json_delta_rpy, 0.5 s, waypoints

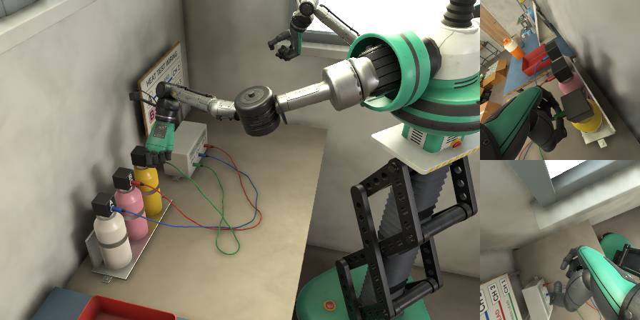R 561 137 383, 42 69 -59, 7 -67 -74, 14, tips 17 26 106, 17 68 108, 7 43 74, -10 40 66, -21 39 60. L 402 657 205, 16 3 -99, 76 -64 10, 0, tips 16 -35 105, 19 -56 108, 6 -45 63, -10 -43 56, -22 -42 51. Base. Camera -609 951 989, 69 -40 -60, -50 -86 0

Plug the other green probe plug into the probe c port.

{"right": {"position": {"x": 1.7, "y": 1.8, "z": -1.2}, "rotation": {"roll": -0.1, "pitch": 0.1, "yaw": 0.0}, "thumb": {"thumb_x": -0.5, "thumb_y": -0.4, "thumb_z": -0.3}, "index": {"index_x": 0.0, "index_y": -0.7, "index_z": -0.3}, "middle": {"middle_x": 0.0, "middle_y": 0.1, "middle_z": -0.1}, "ring": {"ring_x": -0.1, "ring_y": 0.1, "ring_z": -0.7}, "little": {"little_x": 0.3, "little_y": -0.1, "little_z": 0.1}}, "left": {"position": {"x": 11.1, "y": 5.7, "z": -0.5}, "rotation": {"roll": 0.0, "pitch": -0.1, "yaw": -0.1}, "thumb": {"thumb_x": 3.7, "thumb_y": -17.4, "thumb_z": -9.0}, "index": {"index_x": 3.9, "index_y": 17.5, "index_z": -11.0}, "middle": {"middle_x": 0.0, "middle_y": 0.0, "middle_z": -1.0}, "ring": {"ring_x": -0.1, "ring_y": -0.2, "ring_z": 0.0}, "little": {"little_x": 0.3, "little_y": 0.0, "little_z": -0.1}}, "base": {"forward": 0.1, "left": 0.2, "turn_left": 0.0}}
